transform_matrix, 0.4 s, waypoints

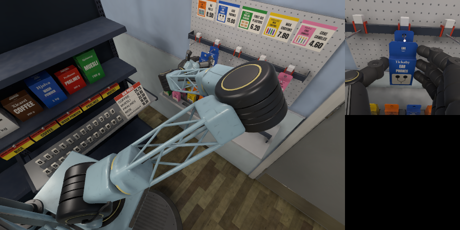R 841 -151 312, 92 -37 -14, -38 -93 -1, 52, tips 0 -38 176, 30 36 178, 0 37 178, -30 36 178. Base. Camera 43 -285 835, 57 24 -78, 35 -94 -4
matrix: 0.129 -0.375 0.918 0.841 -0.059 -0.927 -0.371 -0.151 0.990 -0.006 -0.141 0.312; gripper: 0.052; thumb: 0.000 -0.038 0.176; index: 0.030 0.036 0.178; middle: 0.000 0.037 0.178; ring: -0.030 0.036 0.178
base: 0.000 0.000 0.000

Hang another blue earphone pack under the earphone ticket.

matrix: 0.127 -0.381 0.916 0.849 -0.050 -0.925 -0.378 -0.157 0.991 0.002 -0.136 0.314; gripper: 0.037; thumb: 0.000 -0.036 0.176; index: 0.030 0.035 0.178; middle: 0.000 0.034 0.178; ring: -0.030 0.034 0.178
base: 0.000 0.000 -0.001
